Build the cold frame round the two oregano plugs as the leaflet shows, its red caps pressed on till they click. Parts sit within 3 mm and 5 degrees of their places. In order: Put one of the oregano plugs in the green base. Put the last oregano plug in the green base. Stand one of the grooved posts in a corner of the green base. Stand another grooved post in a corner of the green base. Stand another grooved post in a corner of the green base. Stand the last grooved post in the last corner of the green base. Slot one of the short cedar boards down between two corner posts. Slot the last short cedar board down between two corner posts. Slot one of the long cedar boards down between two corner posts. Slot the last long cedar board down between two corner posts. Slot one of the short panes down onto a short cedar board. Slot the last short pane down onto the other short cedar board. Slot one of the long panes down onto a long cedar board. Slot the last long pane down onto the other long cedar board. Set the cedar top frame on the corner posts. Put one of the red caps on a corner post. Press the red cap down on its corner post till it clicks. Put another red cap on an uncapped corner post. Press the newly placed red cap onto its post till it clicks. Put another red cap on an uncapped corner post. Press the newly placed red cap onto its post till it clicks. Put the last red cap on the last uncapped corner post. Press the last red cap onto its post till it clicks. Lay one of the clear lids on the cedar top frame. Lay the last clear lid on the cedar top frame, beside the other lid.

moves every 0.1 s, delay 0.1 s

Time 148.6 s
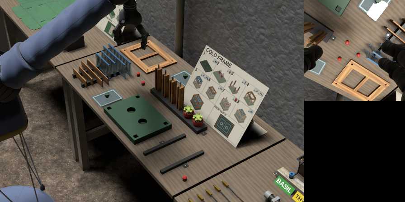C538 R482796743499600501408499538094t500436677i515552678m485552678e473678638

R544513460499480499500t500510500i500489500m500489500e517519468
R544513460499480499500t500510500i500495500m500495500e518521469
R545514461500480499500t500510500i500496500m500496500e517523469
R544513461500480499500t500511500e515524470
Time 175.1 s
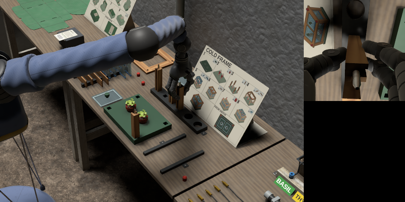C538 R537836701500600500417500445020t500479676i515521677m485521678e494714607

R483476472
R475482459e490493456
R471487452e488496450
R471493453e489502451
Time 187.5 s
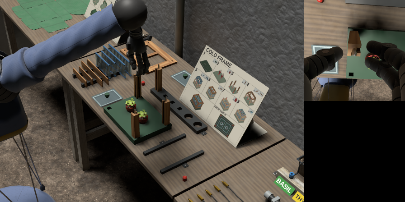C538 R489815723502600499555499416038t500469676i515529678m485530678e484691621

R545499531
R546516531
R539520526501501500500
R523521516
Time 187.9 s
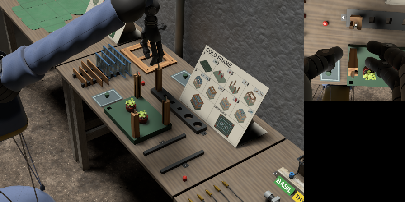C538 R506811735500600499555499416038t500469676i515529678m485530678e484692633

R509518506
R501510502
R499503501
hold
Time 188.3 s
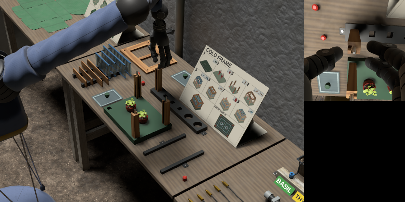C538 R513819739499600500554500416038t500469676i515529678m485530678e486697637

hold
hold
R498511499500499499500
R498525499
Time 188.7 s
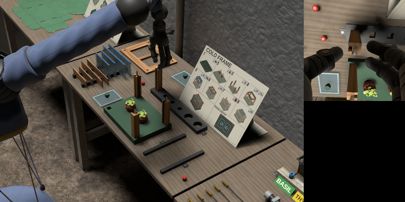C538 R513819739500600500554500416038t500469676i515529678m485530678e486697638

R498534499499499500500e514531504
R498536500t500504500i500496500m500495500e515535503
R499531500500500500500t500505500i500495500
R498520500i500495500m500495500
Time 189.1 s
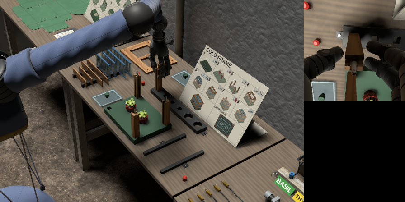C538 R513835739500600499555499417034t500471676i515528678m485528678e491708639

R498508500t500505500i500495500m500495500
Rt500505500i500495500m500495500
Ri500495500m500495500
Rt500499500i500495500m500494500
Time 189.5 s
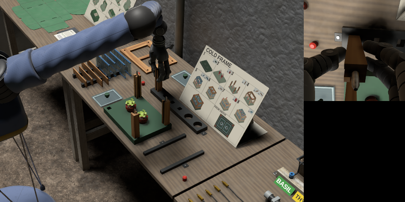C538 R513838739500600500555500417024t500477677i515522678m485522678e492711639

Rt500507498i500495498m500495498
Rt500515494i500491496m500490496
Rt500522491i500488494m500487494
Rt500520492i500487495
